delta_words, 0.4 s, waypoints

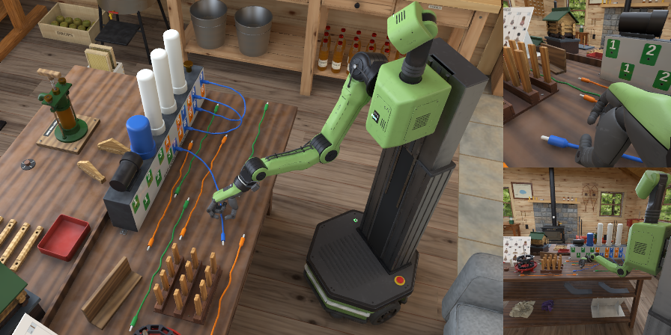R -105 1499 1021, -10 86 -51, -99 -11 1, 9, tips 18 30 107, 18 64 108, 7 43 74, -10 40 66. Base. Camera 2345, 0 76 65, 100 0 0

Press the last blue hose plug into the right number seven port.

R right 2 down 9 near 3 tipright 1t500500500i500500500m500500500r500501500 B500500500
